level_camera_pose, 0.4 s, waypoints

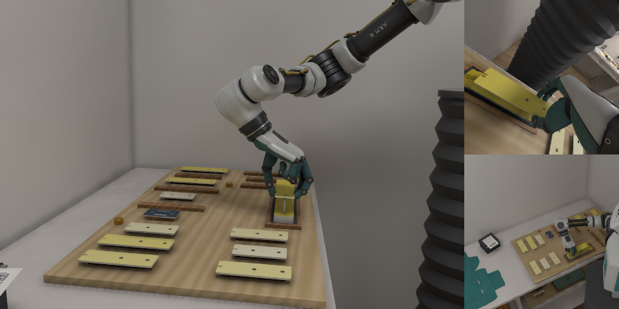R 120 256 888, 2 100 2, 99 -2 -14, 37, tips 15 21 124, 24 73 125, 6 73 125, -11 43 56, -22 42 51. Base. Camera 341, 0 20 98, 100 -2 0
R530564472502600502599498486037t500500500i500500500m500500500r500500500l500500500 B500500500

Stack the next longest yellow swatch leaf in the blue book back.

R530565472502600502599498486022t502521494i499489498m499490497r500499500l501500500
